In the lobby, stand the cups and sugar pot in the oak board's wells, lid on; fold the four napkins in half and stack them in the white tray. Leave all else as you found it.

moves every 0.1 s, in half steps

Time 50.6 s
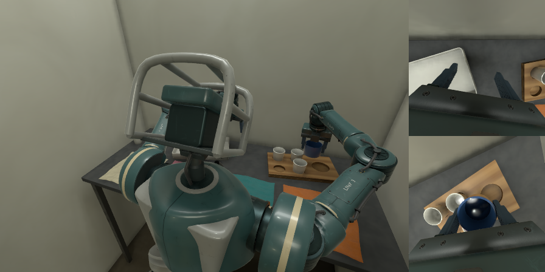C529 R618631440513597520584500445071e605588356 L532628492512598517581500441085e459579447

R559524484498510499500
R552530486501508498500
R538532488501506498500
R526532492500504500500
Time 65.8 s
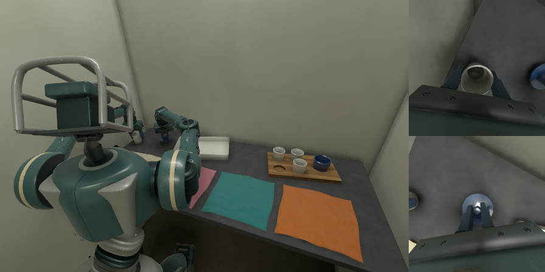C529 R427651525488593536595500531017e476601444 L381652525502598520599500488057e345592448

R502458501 L501456498
R507450499500502500500 L509448495500502500500
R515448496 L519446491500504500500
R529446493500506500500 L536448483500508500500
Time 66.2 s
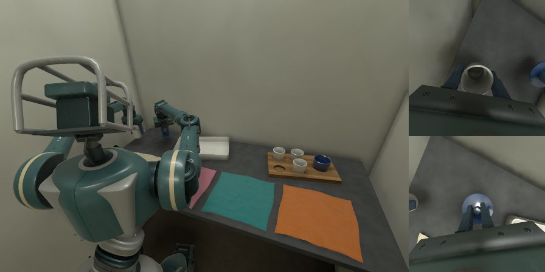C529 R429641525489593536595500530017e478596444 L384641524503598520599500486057e346588447

R543446492500508500500 L549452478500510500500e515468496
R552450490500508500500 L558460471500512500500
R560456487500510500500 L565468467500514500500
R565468487500512500500 L568482464500516500500
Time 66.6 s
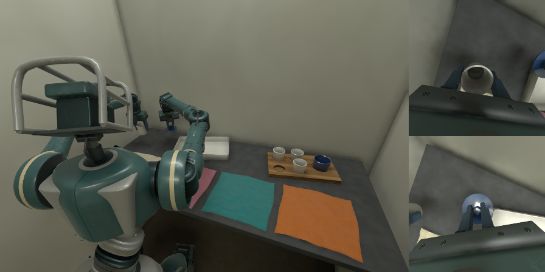C529 R440631522491593537597500523017e488590442 L397633517505598520597500476057e348582446

R570482485498512499500 L571492461500516500500
R576490485498512499500 L573498458500516500500
R576494485500514500500 L572498460500516500500e524488500
R579496484500514500500 L573498458498516499500e530488500
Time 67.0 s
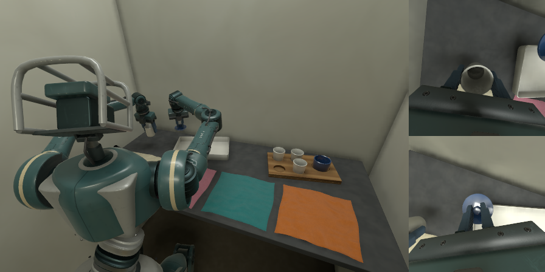C529 R456629519495593537599500514017e501588439 L412632509507598520593500465057e353580447

R579496484500514500500 L572498460498516499500e534492502
R579496484500514500500 L572500460500516500500e533492499
R577496483500514500500 L575498458500516500500
R577496483500514500500 L573498458500516500500
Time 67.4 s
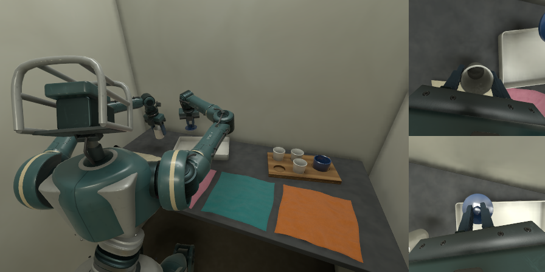C529 R473628515498593538600500503017e513588433 L428632500509598518589500454057e360578447

R579496484500516500500 L570498459500516500500
R574498484498514499500 L567500462500516500500
R567498486498512499500 L564500464499514497500
R550498491501510498500 L549498473499510497500
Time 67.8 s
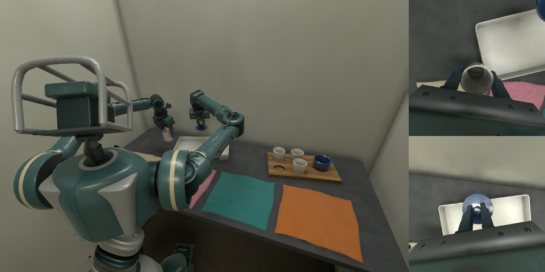C529 R488628512502593537600500493017e522588427 L442632492512598517583500445057e369579446

R531498494501506498500 L530498482500506500500
R514498497 L512500492
hold
hold
hold
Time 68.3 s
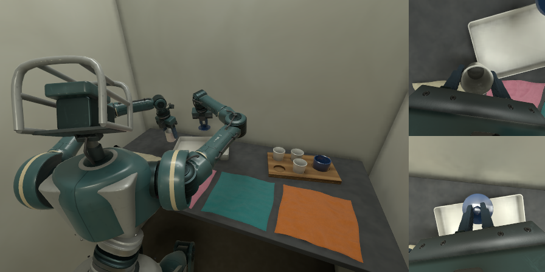C529 R491628511503593537600500492017e524588426 L444632490512598517582500443057e372579446

B500498498
B498493492
B497487484
B495480476
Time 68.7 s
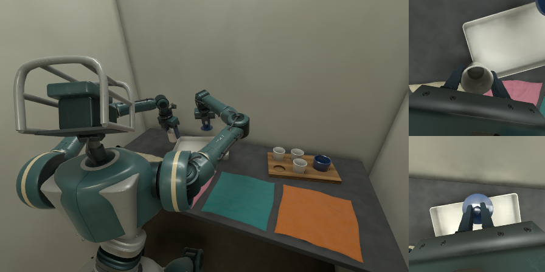C529 R497628509504593537599499490017e528588423 L450632489512598517581500441057e376579446

B494474469
B492469463
R501500498 B491467460
B491466458
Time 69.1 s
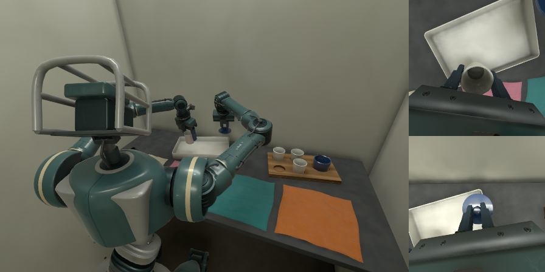C529 R524628496508593537598500479017e547588407 L475632481514598515574500433057e398579446

B491467459
B492468462
B493472467
B495478472
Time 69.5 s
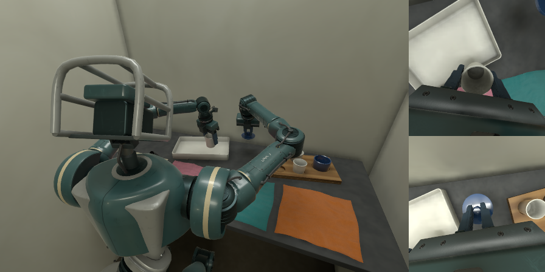C529 R553628478512593536595500468017e565588387 L502632469515598514566500425057e421579444

B496484480
B498490488
B499496495
B501495495
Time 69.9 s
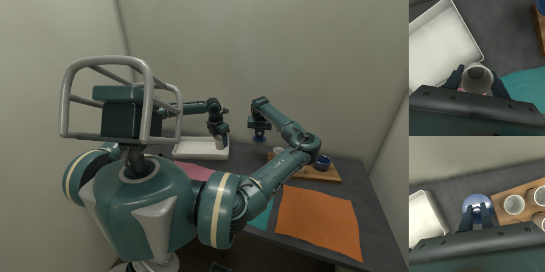C529 R563628471513593535593500464017e571588380 L512632464516598513563500422057e430579442

B502489490
B503481482
B503475475
B503471471
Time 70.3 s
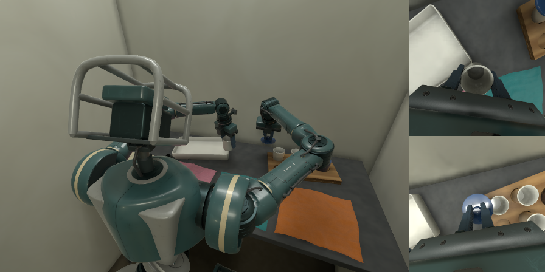C529 R575628465515593534592499460017e579588373 L524632460517598512559500420057e441579442

B504467468
B504465467
B504465466
B504466467
